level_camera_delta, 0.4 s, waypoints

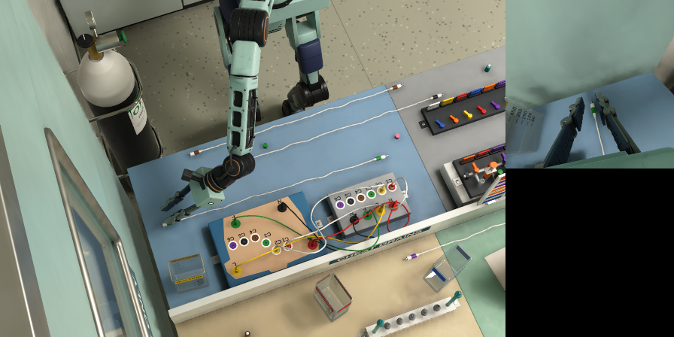R -279 1909 675, -72 66 -23, -29 2 96, 28. Base. Camera 2838, -2 92 39, 100 2 0

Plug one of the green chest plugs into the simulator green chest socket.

R500512500500500500500 B500500500
